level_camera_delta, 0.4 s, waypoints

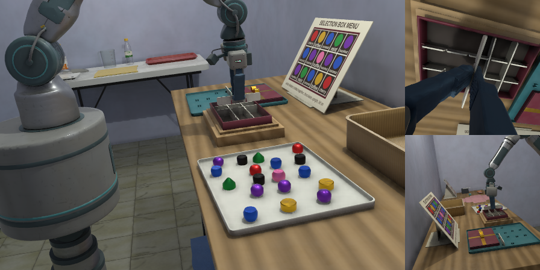R 77 283 1084, 0 100 5, -5 -5 100, 1. Base. Camera 376, -4 33 94, 99 11 0

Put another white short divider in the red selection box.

R501513488499491500499 B500500500
